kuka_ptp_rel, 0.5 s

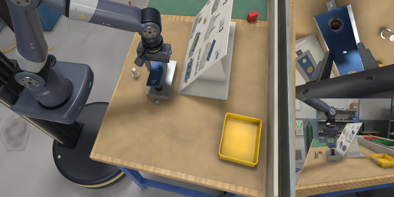R joints -16 32 84 0 64 -73, 500 124 972, -1 -1 -100, -100 1 1, 50. Torso joints 495. Base. Camera 694 -374 1678, -24 45 -86, 96 24 -15

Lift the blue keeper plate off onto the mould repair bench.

PTP_REL {A1 13.23, A2 -11.19, A3 16.36, A4 0.13, A5 -5.37, A6 -13.31}
GRIP(39.8)
